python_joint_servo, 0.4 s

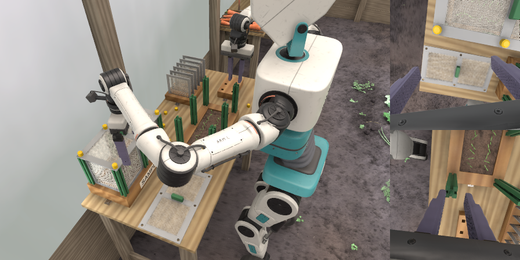R joints 117 50 -105 132 -73 83 -16, 324 -178 252, 0 1 -100, 100 7 1, 34. L joints 109 67 -93 94 -81 104 -127, 450 400 308, 0 0 -100, 42 -91 0, 128. Torso joints 382. Base. Camera -82 867 1025, 37 -61 -70, -87 -48 -4
right.servo_j([2.050, 0.878, -1.841, 2.295, -1.278, 1.447, -0.284])
right.gripper.move(0.034)
left.servo_j([1.903, 1.165, -1.624, 1.635, -1.421, 1.812, -2.224])
left.gripper.move(0.128)
torso.move(0.382)
base.move(0.000, 0.000, 0.000)

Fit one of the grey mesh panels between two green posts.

right.servo_j([2.140, 0.826, -1.804, 1.958, -1.131, 1.543, -0.180])
left.servo_j([1.903, 1.164, -1.624, 1.634, -1.421, 1.812, -2.224])
